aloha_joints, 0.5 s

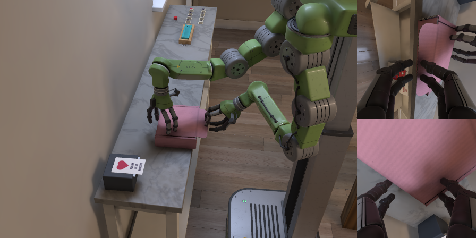R joints -23 21 29 53 145 125 23, 553 39 66, -2 15 -99, -73 67 12, 100, tips 18 -58 146, 18 57 147, -18 58 147, -18 -58 147. L joints -65 -36 30 105 111 95 37, 356 -6 49, 71 0 -70, 70 0 71, 14, tips 18 15 147, 18 -15 147, -18 -15 147, -18 16 147. Torso joints 775. Base. Camera 353 1304 1154, 8 -77 -64, -99 -10 0
[-1.128, -0.627, 0.517, 1.840, 1.931, 1.654, 0.646, 0.11, 0.018, 0.015, 0.147, 0.018, -0.015, 0.147, -0.018, -0.015, 0.147, -0.018, 0.016, 0.147, -0.394, 0.358, 0.514, 0.920, 2.530, 2.179, 0.410, 0.79, 0.018, -0.058, 0.146, 0.018, 0.057, 0.147, -0.018, 0.058, 0.147, -0.018, -0.058, 0.147, 0.775, 0.000, 0.000, 0.000]

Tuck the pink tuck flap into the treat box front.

[-1.150, -0.580, 0.424, 1.758, 1.829, 1.498, 0.848, 0.09, 0.018, 0.014, 0.147, 0.018, -0.014, 0.147, -0.018, -0.015, 0.147, -0.018, 0.014, 0.146, -0.386, 0.366, 0.504, 0.913, 2.547, 2.170, 0.406, 0.80, 0.019, -0.058, 0.147, 0.018, 0.059, 0.147, -0.018, 0.058, 0.147, -0.018, -0.059, 0.146, 0.775, 0.000, 0.000, 0.000]
